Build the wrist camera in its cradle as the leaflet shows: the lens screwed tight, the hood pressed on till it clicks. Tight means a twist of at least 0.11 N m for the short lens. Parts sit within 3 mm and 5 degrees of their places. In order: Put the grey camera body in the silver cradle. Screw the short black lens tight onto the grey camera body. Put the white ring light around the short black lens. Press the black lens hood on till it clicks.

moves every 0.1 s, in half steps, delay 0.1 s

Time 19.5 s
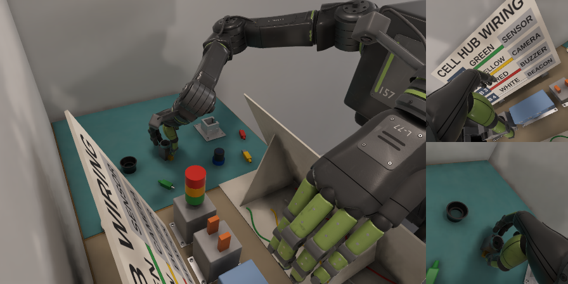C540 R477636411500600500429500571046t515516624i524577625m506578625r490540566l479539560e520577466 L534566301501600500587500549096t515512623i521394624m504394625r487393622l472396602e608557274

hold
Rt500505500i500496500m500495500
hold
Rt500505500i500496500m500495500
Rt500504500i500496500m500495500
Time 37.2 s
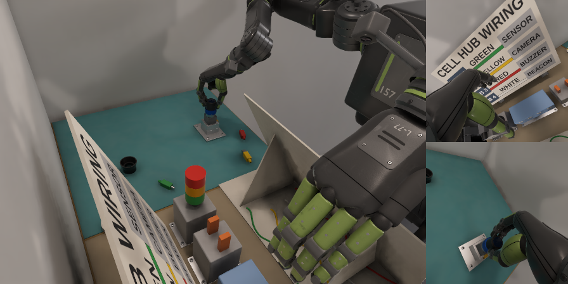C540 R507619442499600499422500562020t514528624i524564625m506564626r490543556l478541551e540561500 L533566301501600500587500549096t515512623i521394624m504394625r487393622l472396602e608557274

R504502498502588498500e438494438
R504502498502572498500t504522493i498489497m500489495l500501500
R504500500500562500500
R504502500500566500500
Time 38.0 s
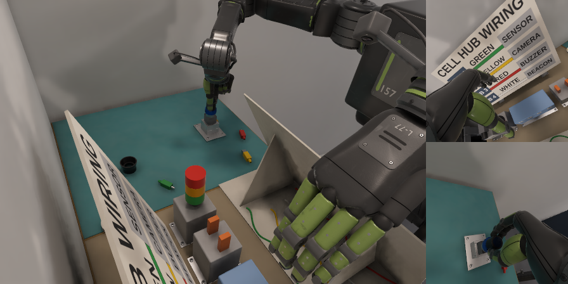C540 R508619442500600500533500594021t515528624i524564625m506564625r490543556l478542551e527557484 L534566300501600500587500549096t515512623i521394624m504394625r487393622l472396602e608556274

R502500500498604500500
R502500500498604500500
R502500498498604500500
R502500498498604500500
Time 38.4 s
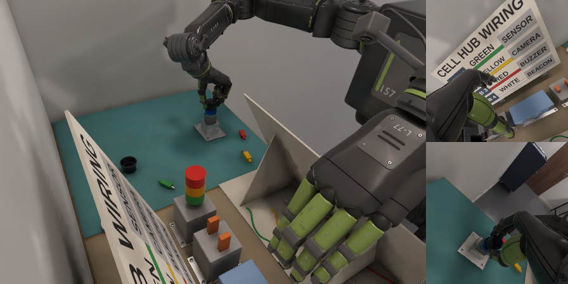C540 R508619442500600500589500546021t515528624i524564625m506564625r490543556l478542551e529558487 L534566301501600500587500549096t515512623i521394624m504394625r487393622l472396602e609556274

R500500500498604500500
R500500500498604500500
R500500500498604500500
R502500500498604500500
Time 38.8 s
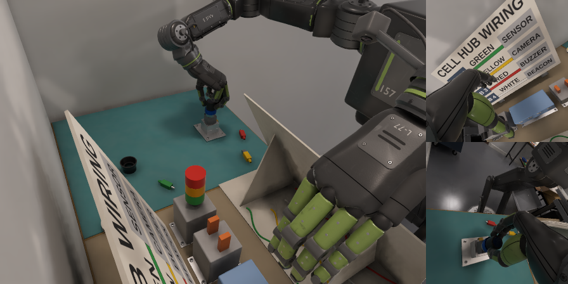C540 R508619442500600500596500471021t515528624i524564625m506564625r490543556l478542551e537559497 L534566301501600500587500549096t515512623i521394624m504394625r487393622l472396602e609556274

R502500500500604500500
R500500500498594500500
R500500500498570500500e550500537
R502500500498542500500
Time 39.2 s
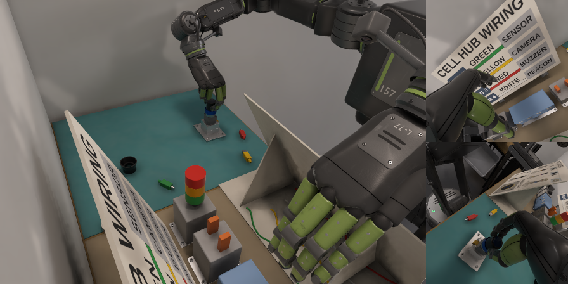C540 R508619442500600500551500414021t515528624i524564625m506564625r490543556l478542551e549558506 L534566301500600500587500549096t515512623i521394624m504394625r487393622l472396602e608557274

R502500498500520502500
hold
hold
hold
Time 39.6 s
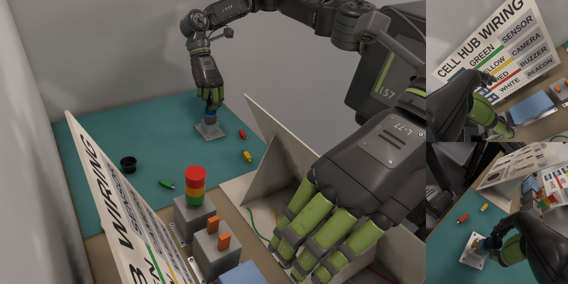C540 R508619442500600500543500410021t515527625i524564625m507564625r490543556l478542551e551558508 L533566301501600500587500549096t515512623i521394624m504394625r487393622l472396602e608557274

Rt502514497i498493498m500493498
Rt500502500i500499500m500499500
Rt500498500i500502500m500502500
Rt500497500i500504500m500504500
Rt500493500i500509500m500508500r500499502l500499501
Rt500492500i500510500m500509500r500497503l500500503
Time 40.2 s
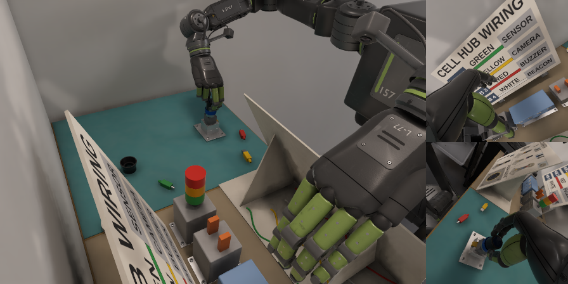C540 R507619442500600500543500410034t515522625i524571626m507570626r490542557l478542552e551558508 L533566301501600500587500549096t515512623i521394624m504394625r487393622l472396602e608557274

Rt500495500i500506500m500506500r500498505l500499504
Rt500499500l501498506
Rr500500503
Rr500501504l501500502
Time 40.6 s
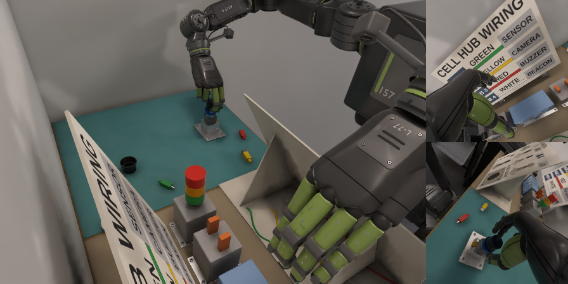C540 R508619442500600500543500410041t515519625i524575626m507574626r490540561l478540557e552558508 L533566301501600500587500549096t515512623i521394624m504394625r487393622l472396602e608557274

R502496500500494500500l500500502
R502494500500480500500r500500502l500500501
R504494498500458500500r500500502
R504496498500428500500l501499501
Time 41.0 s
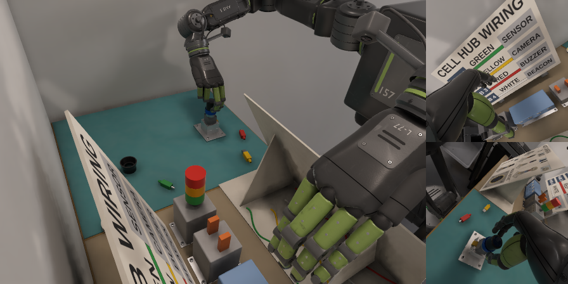C540 R508619442500600500557500418040t515519625i524575626m507574626r490541565l478540559e548558506 L534566301501600500587500549096t515512623i521394624m504394625r487393622l472396602e608557274

R504498498500406500500r500500501
R502498498502396500500
R502498498502396500500
R504498500502396500500
